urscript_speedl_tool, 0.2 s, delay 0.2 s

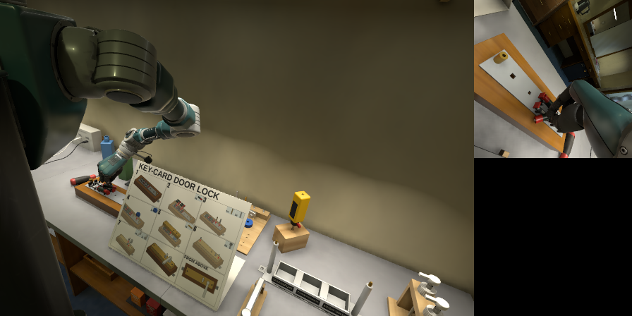R -475 563 820, -33 93 18, -46 0 -89, 0, tips 8 45 121, 18 44 122, 7 44 65, -10 42 58, -22 41 53. Base. Camera 637, 5 42 90, 99 -11 0

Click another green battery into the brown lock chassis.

speedl(in_tool([0.000, 0.000, 0.000, 0.00, 0.00, 0.00]), a=5)
rq_move(230)
set_thumb([0.000, -0.011, 0.000])
set_index([0.000, 0.009, 0.004])
set_middle([0.000, 0.000, 0.000])
set_ring([0.000, 0.000, 0.000])
set_little([0.000, 0.000, 0.000])
set_base([0.000, 0.000, 0.00])
